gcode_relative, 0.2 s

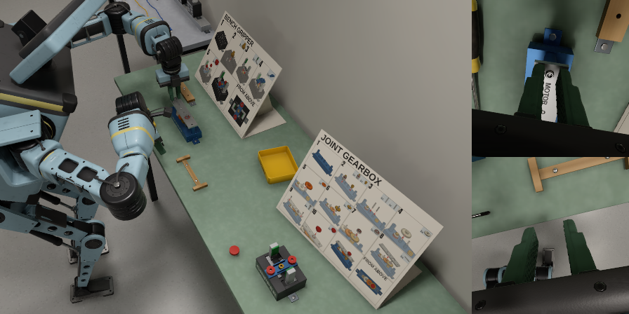R 422 -195 112, 29 4 -96, 16 -99 1, 29. L 527 76 85, 0 1 -100, 99 11 0, 14. Base. Camera 358 -1254 1184, 20 65 -74, 96 -29 0

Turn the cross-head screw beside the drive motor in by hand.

T2 G91 G1 X0.3 Y-0.2 Z0.1 A0.1 B-0.2 C0.3 S14.2
